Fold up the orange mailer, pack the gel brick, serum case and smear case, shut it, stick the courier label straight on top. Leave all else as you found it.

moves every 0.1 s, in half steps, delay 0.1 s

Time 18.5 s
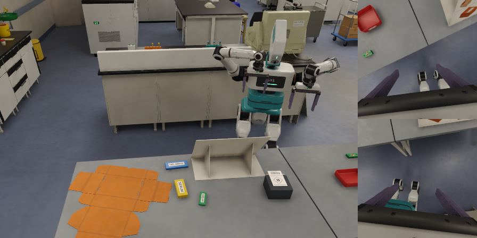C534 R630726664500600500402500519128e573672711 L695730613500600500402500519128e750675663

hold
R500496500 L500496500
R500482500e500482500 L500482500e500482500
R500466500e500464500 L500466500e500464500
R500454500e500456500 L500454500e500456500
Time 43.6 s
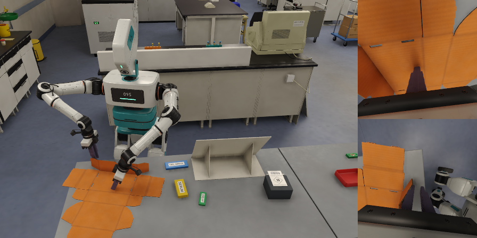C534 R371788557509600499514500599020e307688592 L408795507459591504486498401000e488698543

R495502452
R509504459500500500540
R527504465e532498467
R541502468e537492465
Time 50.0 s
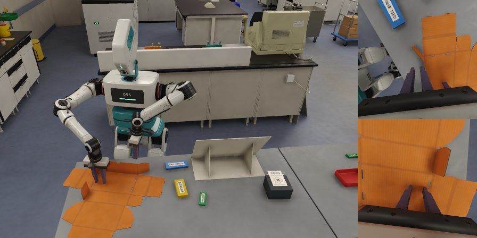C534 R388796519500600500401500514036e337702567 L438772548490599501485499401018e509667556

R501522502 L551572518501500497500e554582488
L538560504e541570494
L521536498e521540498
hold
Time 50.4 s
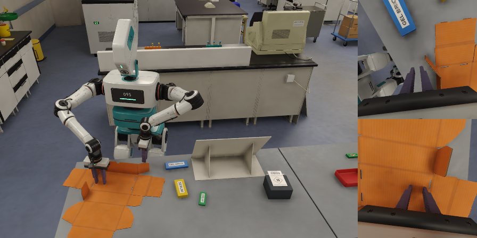C534 R388796519500600500401500514036e337702567 L448786553491600501486500401018e520682554

hold
hold
hold
hold
L500502494
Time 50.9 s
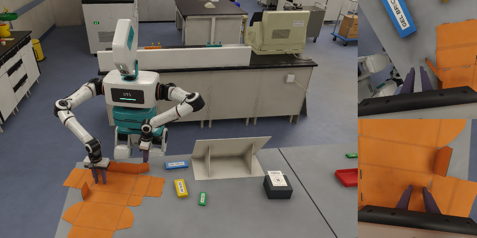C534 R388796519500600500401500514036e337702567 L449787553492600501485500401018e520684554

hold
hold
hold
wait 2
L510504461e521526504
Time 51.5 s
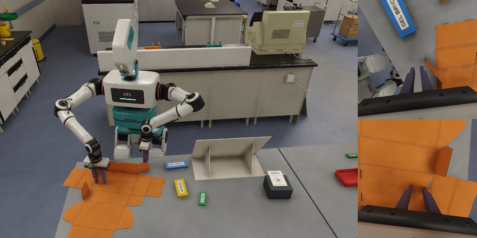C534 R388796519500600500401500514036e337702567 L449787553492600501486500401018e520684554

L520504424500502500500e529534507
L518504423e514520503
L503502436500502500524e496506495
L491502452e483502490
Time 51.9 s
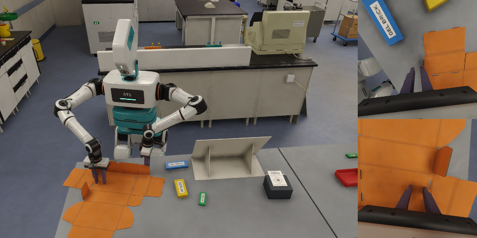C534 R388796519500600500401500514036e337702567 L452788540491600501485500401018e524688555

L480502467500500500540
L464502476500498500532
L451502481
L445502493500500500492
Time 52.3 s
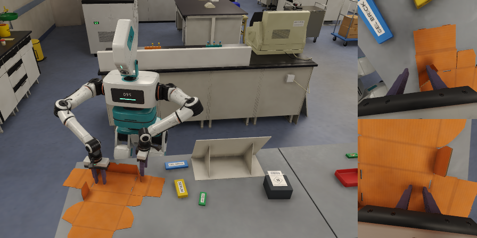C534 R388796519500600500401500514036e337702567 L446788533492600501485500401060e519689552

L444502500500500500471
L445502503
L448500506499500503460
L458502509501502502473
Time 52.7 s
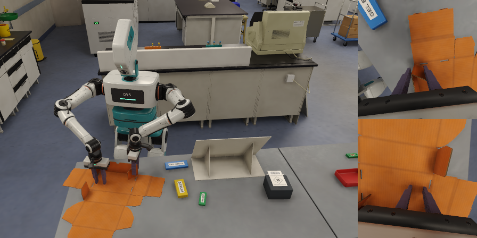C534 R388796519500600500401500514036e337702567 L435788533492600501485500401033e508690548

L465502510
L472502512e474490496
L482502510e484492498
L492500506
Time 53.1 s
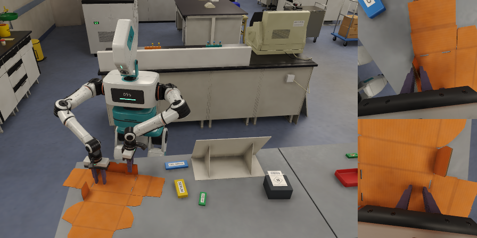C534 R388796519500600500401500514036e337702567 L428788536492600502484500401017e501689546

L500502500500500500524
L515502485
L535502470500500500539
L557502470
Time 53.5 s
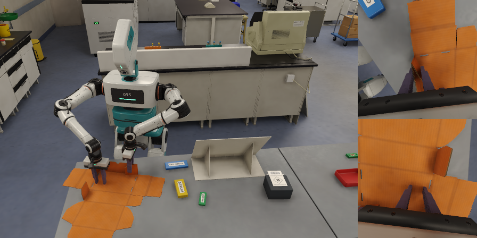C534 R388796519500600500401500514036e337702567 L429788535492600501484500401034e501689546

L573502472499504498492
L582498453498530490500
L583494429496560484466
L562498415495582489500e513522501
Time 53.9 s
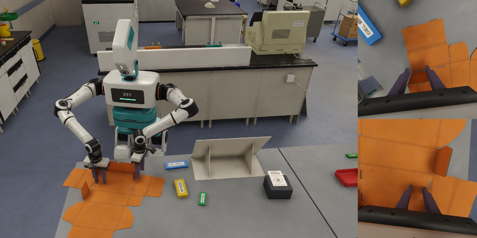C534 R388796519500600500401500514036e337702567 L446787526496600501469499405056e512690549

L541502411498592494460e502534495
L531506409498596496472e487530490
L527508409499598498484e475526487
L515518407499596498500e461530484
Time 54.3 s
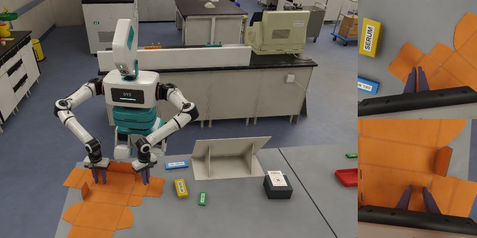C534 R388796519500600500401500514036e337702567 L455787507500600500416500446000e513695549

L502528402498594501500e441538479
L492534414498578501500
L487532434497556499500
L486528460497534499500
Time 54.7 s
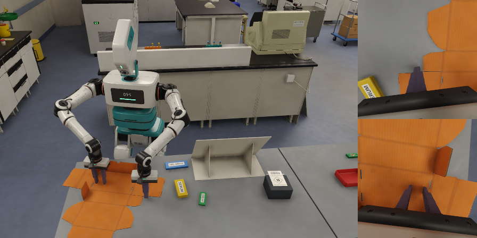C534 R388796519500600500401500514036e337702567 L455793488499600501400499505000e502703545

L485522485
L483516496
L480508500
L485496500
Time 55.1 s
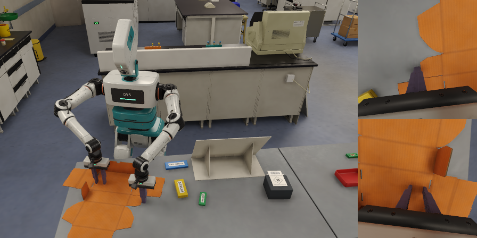C534 R388796519500600500401500514036e337702567 L452797485500600500401500516000e494708543

L489486500
L485472500
L478460500
L467454503
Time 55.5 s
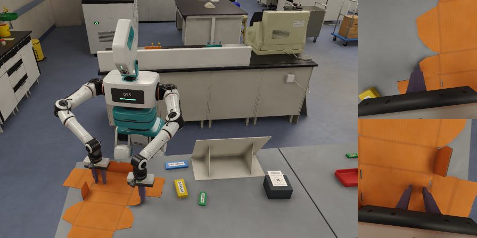C534 R388796519500600500401500515036e337702567 L452792485501600500401501515000e494706543

L453454507
L437462509
L427476511
L420494512
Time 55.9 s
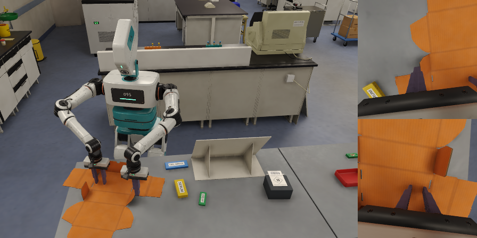C534 R388796518500600499401500515036e337702567 L443782487501600500401501515000e491701543

L430504508
L434514508
L440526508
L451538507
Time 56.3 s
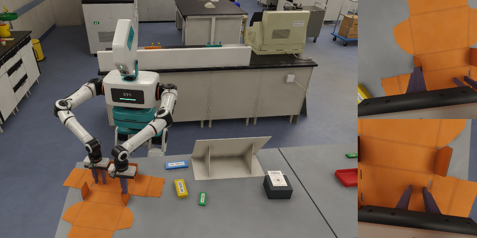C534 R388796518500600500401500515036e337702567 L428783489500600500401500515000e479702543

L463544505
L475544502
L485540500
L493528499
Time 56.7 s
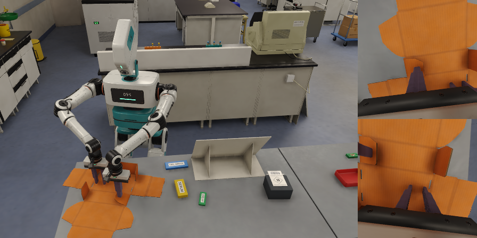C534 R388796518500600500401500515036e337702567 L420792490500600500401500515000e470708544

hold
L513480495
L534444492500500500529
L547422487
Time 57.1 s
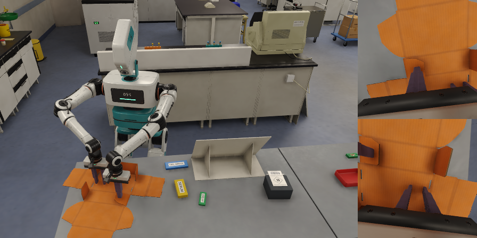C534 R388796518500600500401500515036e337702567 L422790490500600500401500515000e470709544

L548420486500500500540
L538436482498500501540
L526458478496500500536
L514480481
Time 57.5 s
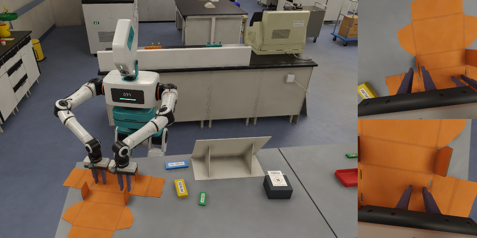C534 R388796518500600500401500515036e337702567 L431775487499600498401500515038e481699543

L505494491498500501500
L501502497
L501502497
hold
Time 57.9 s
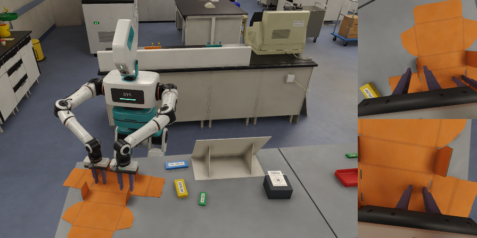C534 R388796518500600500401500515036e337702567 L432773485499600496401500515042e483697543

hold
L499504498
L497506499
hold
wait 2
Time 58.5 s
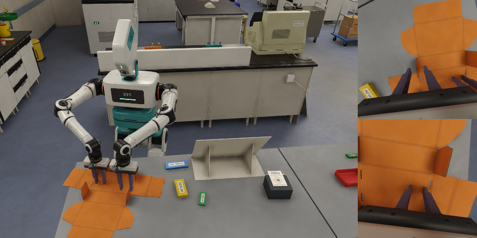C534 R388796518500600500401500515036e337702567 L432773485499600496401500515042e483697543

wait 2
L501530497
L500560496502500499493
L498572494
L496568495e483526501
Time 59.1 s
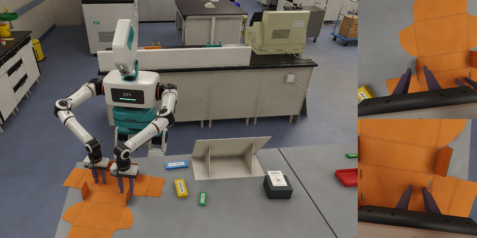C534 R388796518500600500401500515036e337702567 L432781485499600497401500515042e481701543

L497554497e487522501
L495538498498500501465
L498522496
hold
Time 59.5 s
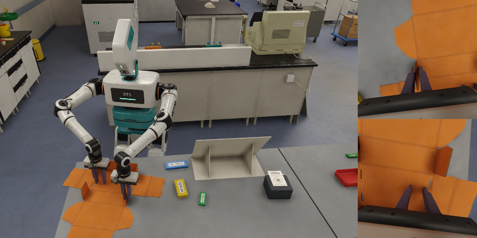C534 R388796518500600500401500515036e337702567 L431791485499600496401500515004e479706543

L498504496
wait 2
L498504496498500501500
L499502498489500500500
L500498500476500504500
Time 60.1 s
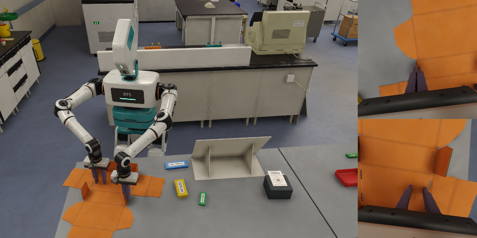C534 R388796518500600500401500515036e337702567 L431791485499600495401500515002e479707543

L502494504464500506500
L504492505457500507500
L503492507451502507500
L505492511447502509500
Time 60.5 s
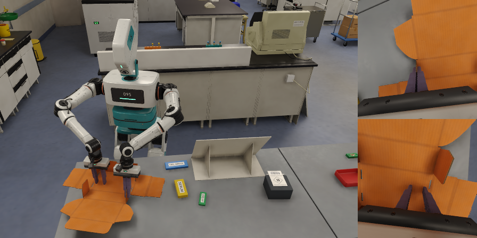C534 R388796518500600499401500515036e337702567 L431788487496595468401501515002e493698543

L506494515447502509500
R500516504 L505496517453500507500
R502484504502500499500 L504500516461500505500
R502446504504500500503 L503502512470500506500
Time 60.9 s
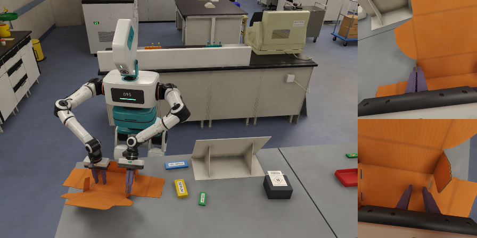C534 R388796519500600500401500515036e337702567 L432785490491575434401501515002e501694545

R498414494504500500500 L503504507483500505500
R490412491510500498500 L502506504
R480420484514500496500 L501508502
R473430477514500498500
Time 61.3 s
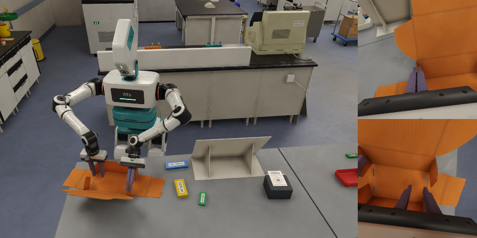C534 R387779518501600505401500515039e336695568 L432784492488567426401500515002e503698545

R458452461513500499500 L501508502500500500500
R449478450513500499500
R453518461511500500500
R469550478506500500500
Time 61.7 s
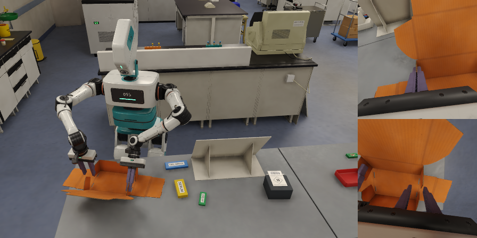C534 R377770509503599515401500515039e341694566 L432784492489567426401500515002e503698545

R486574497
R499582509501500502493
R506570510
R507550506
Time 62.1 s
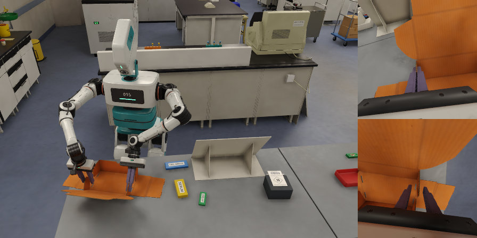C534 R375786509502598518401500515035e344703565 L432784492489567426401500515002e503698545

R503526503
hold
hold
hold
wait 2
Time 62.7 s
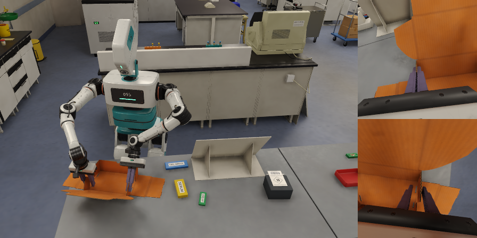C534 R376790510502598517401500515032e344706565 L432784492489567426401500515002e503698545

hold
R500502500
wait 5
R500500500500500500468
hold
hold
hold
hold
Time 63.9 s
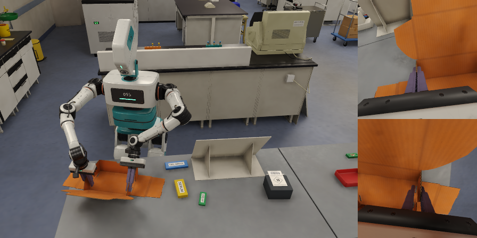C534 R376790510502598517401500515007e344706565 L432784492489567426401500515002e503698545

hold
R500502500500500500500
hold
L501508502500500500528
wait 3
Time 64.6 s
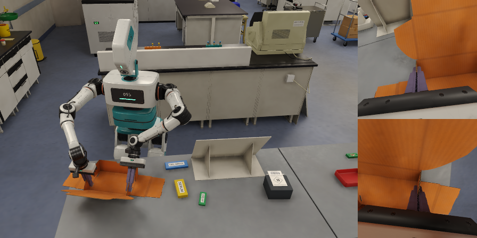C534 R376790510503598517401500516002e344706565 L432784492489567426401500515002e503698545

hold
hold
L502484514502500499500
L506460541506500500500
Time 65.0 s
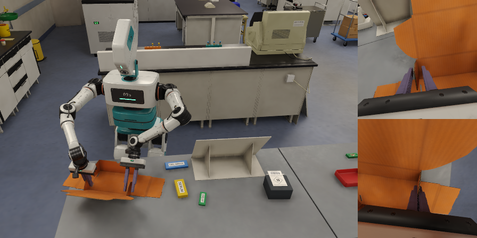C534 R376790510503598518401500516002e344706565 L432785492489567426401500515030e502698545

R500504500494500500500 L511442556514500498500
R500508500486500504500 L517438562526500496500
R499512503476500504500e452472516 L518446560543498493504e532440524
R500514504466500506500e436464524 L517454556559498491500e529472518
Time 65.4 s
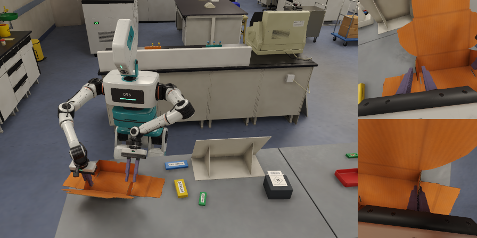C534 R376790510502599514401499516002e341705566 L435774503490575434401500516030e508688548

R499516507457500507500e434464530 L510470550569500489510e515504505
R497516508451500507500 L504494542575500488500
R499516509453498507500 L497516529568500491500
R502514510459498506500 L494532516548502495500
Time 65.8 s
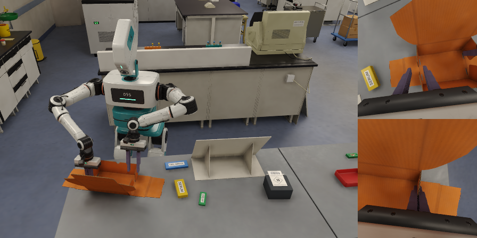C534 R376792511496598481401500516002e328697572 L438768513497597476401501515040e510686549

R503512507472500505500 L498534505527500497500
R502508506488500503500 L500518500
R501504502
R501504502
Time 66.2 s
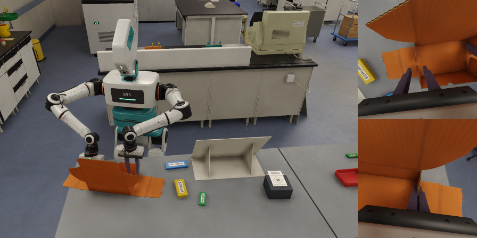C534 R376794512493591460401500516002e325695574 L437773516500600500401500515040e504691546

hold
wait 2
L502498499
hold
L502500499
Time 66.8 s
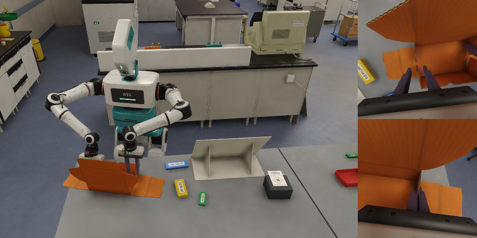C534 R376794512493591460401500516002e325695574 L437773515500600500401500515040e504691546

hold
hold
hold
L500500500
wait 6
L499532498
L498562496500500500496
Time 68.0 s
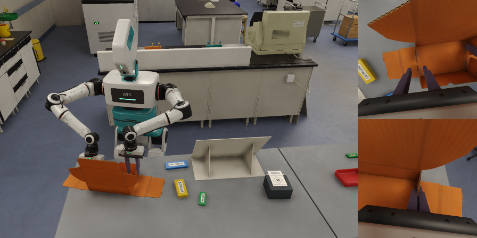C534 R376794512493591460401500516002e325695574 L437773515500600500401500515040e504691546

L497576499
L496570500
L496556500
L496540500
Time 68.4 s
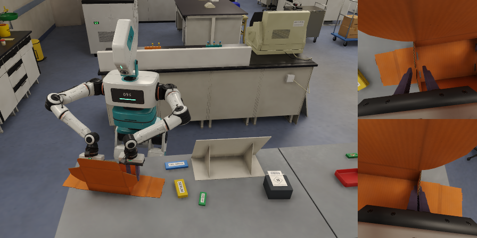C534 R376794512493591460401500516002e325695574 L437787515500600500401500515036e502699545

L498522501
hold
hold
L500500500500500500464
